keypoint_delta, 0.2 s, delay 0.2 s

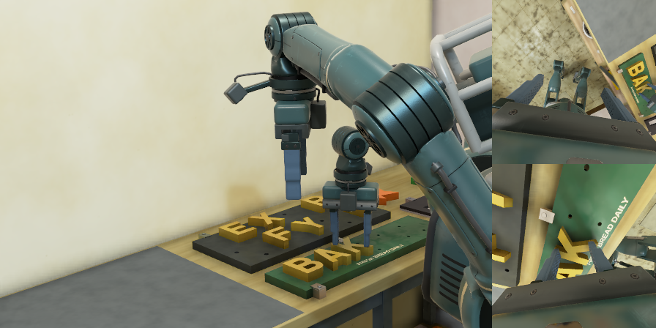R 191 572 1446, -1 100 -1, 96 1 -27, 54. L 58 310 1036, 0 100 0, 14 0 99, 110. Base. Camera 604, -1 26 96, 100 5 0

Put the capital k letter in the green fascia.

R490480505471500517529500483 L499500502500500499500500499 B500500500
